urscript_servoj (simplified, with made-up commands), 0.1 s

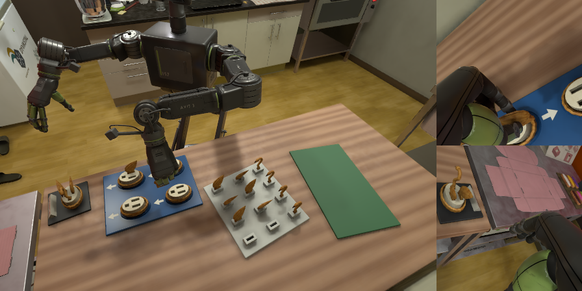R joints 78 57 -52 114 -117 96 -129, 493 -268 197, 1 0 -100, 100 -8 1, 96, tips 15 -12 123, 21 106 124, 4 106 125, -13 107 122, -28 104 102. L joints 103 28 -99 85 73 -91 98, 572 157 124, -10 -11 -99, -74 -66 14, 0, tips 15 -34 124, 16 -56 126, 6 -44 67, -10 -42 60, -21 -40 55. Torso joints 370. Base. Camera 912 444 728, -65 -19 -73, -30 95 2
right: servoj([1.3630, 0.9987, -0.9067, 1.9965, -2.0401, 1.6826, -2.2490])
right: rq_move(0)
right: set_thumb([0.015, -0.012, 0.123])
right: set_index([0.021, 0.106, 0.124])
right: set_middle([0.004, 0.106, 0.125])
right: set_ring([-0.013, 0.107, 0.122])
right: set_little([-0.028, 0.104, 0.102])
left: servoj([1.7976, 0.4944, -1.7329, 1.4922, 1.2743, -1.5933, 1.7179])
left: rq_move(254)
left: set_thumb([0.015, -0.034, 0.124])
left: set_index([0.016, -0.056, 0.126])
left: set_middle([0.006, -0.044, 0.067])
left: set_ring([-0.010, -0.042, 0.060])
left: set_little([-0.021, -0.040, 0.055])
set_torso([0.370])
set_base([0.000, 0.000, 0.0000])

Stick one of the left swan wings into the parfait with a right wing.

right: servoj([1.3661, 0.9978, -0.9055, 1.9943, -2.0376, 1.6851, -2.2506])
left: servoj([1.7932, 0.3525, -1.7182, 1.4481, 1.3023, -1.6273, 1.7902])
left: rq_move(255)
left: set_thumb([0.015, -0.039, 0.123])
left: set_index([0.017, -0.052, 0.125])
left: set_ring([-0.010, -0.042, 0.059])
set_torso([0.369])
set_base([0.000, 0.000, -0.0002])
